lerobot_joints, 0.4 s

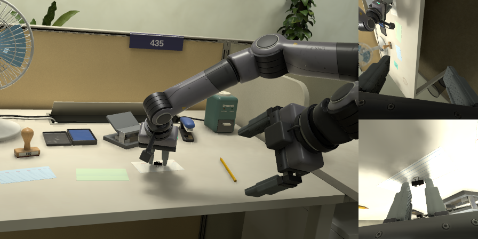R joints 84 64 -121 58 -108 73 -59, 382 -686 24, -25 -53 -81, 90 -43 0, 26. L joints 108 -3 -112 96 -117 23 -53, 396 -203 207, 25 -74 -63, 11 66 -74, 94. Torso joints 333. Camera 790 418 466, -37 -89 -27, -93 35 10
{"right_j1.pos": 84.2, "right_j2.pos": 64.3, "right_j3.pos": -120.9, "right_j4.pos": 58.4, "right_j5.pos": -107.9, "right_j6.pos": 72.6, "right_j7.pos": -59.4, "right_grip.pos": 28, "left_j1.pos": 108.1, "left_j2.pos": -3.0, "left_j3.pos": -112.1, "left_j4.pos": 96.0, "left_j5.pos": -117.3, "left_j6.pos": 22.9, "left_j7.pos": -53.4, "left_grip.pos": 100, "t1.pos": 333.3}

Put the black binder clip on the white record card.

{"right_j1.pos": 87.6, "right_j2.pos": 65.6, "right_j3.pos": -120.5, "right_j4.pos": 62.1, "right_j5.pos": -109.3, "right_j6.pos": 76.3, "right_j7.pos": -58.6, "right_grip.pos": 70, "left_j1.pos": 108.0, "left_j2.pos": -3.0, "left_j3.pos": -112.1, "left_j4.pos": 96.0, "left_j5.pos": -117.4, "left_j6.pos": 22.9, "left_j7.pos": -53.3, "left_grip.pos": 100, "t1.pos": 333.6}
